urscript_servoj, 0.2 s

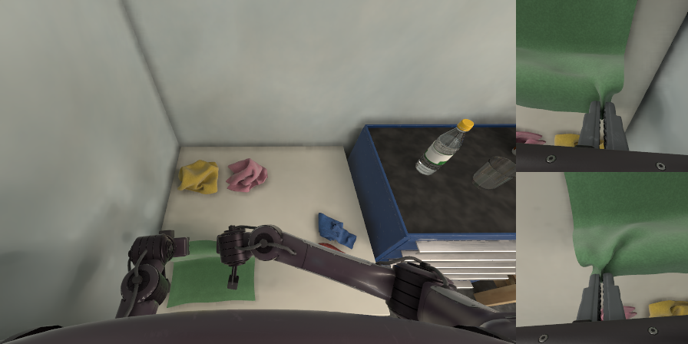R joints 24 15 -73 92 -27 -77 100, 378 51 923, 38 -1 -93, 1 100 0, 3. L joints -31 2 -2 115 11 -62 -2, 366 248 923, 36 7 -93, -10 99 4, 4. Torso joints 943. Base. Head 0 54. Camera 126 1 1644, 58 0 -81, 0 -100 0
servoj([0.4138, 0.2551, -1.2718, 1.6046, -0.4672, -1.3497, 1.7444]) # right
rq_move(248) # right
servoj([-0.5384, 0.0295, -0.0351, 2.0037, 0.1836, -1.0855, -0.0376]) # left
rq_move(246) # left
set_torso([0.943])
set_base([0.000, 0.000, 0.0000])
set_head([-0.0002, 0.9495])

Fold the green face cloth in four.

servoj([0.4567, 0.2920, -1.4058, 1.6662, -0.3858, -1.3737, 1.7980]) # right
rq_move(255) # right
servoj([-0.6366, 0.0372, -0.0499, 2.0532, 0.2046, -0.9939, -0.0297]) # left
rq_move(255) # left
set_base([0.000, 0.000, 0.0003])
